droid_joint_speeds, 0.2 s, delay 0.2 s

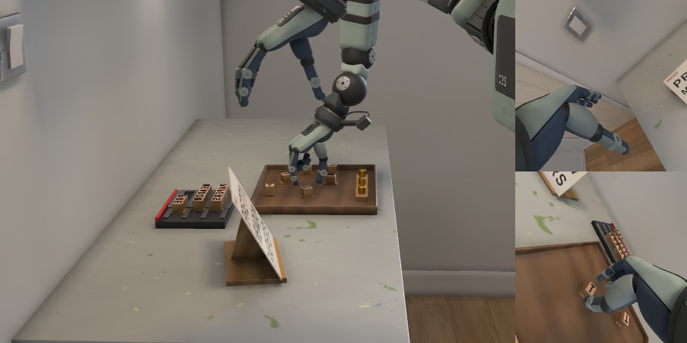R joints 130 28 -30 123 -37 22 -54, 410 -350 43, 0 1 -100, 99 16 0, 22, tips 13 15 104, 13 63 105, 5 36 62, -9 34 55. L joints 157 33 38 108 50 -13 -21, 520 213 329, 0 0 -100, -100 0 0, 81, tips 13 10 103, 18 -89 104, 3 -89 105, -11 -90 102. Torso joints 725. Base. Camera 642 1304 540, -8 -96 -28, -100 9 -4

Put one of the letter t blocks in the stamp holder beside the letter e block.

[-0.10, 0.05, 0.05, -0.06, -0.02, 0.04, -0.03, 0.84, 0.000, 0.008, 0.000, 0.000, -0.005, 0.000, 0.000, 0.000, 0.000, 0.000, 0.000, 0.000, 0.00, 0.00, 0.00, 0.00, 0.00, 0.00, 0.00, 0.00, 0.000, 0.000, 0.000, 0.000, 0.000, 0.000, 0.000, 0.000, 0.000, 0.000, 0.000, 0.000, 0.000, 0.000, 0.000, 0.00]
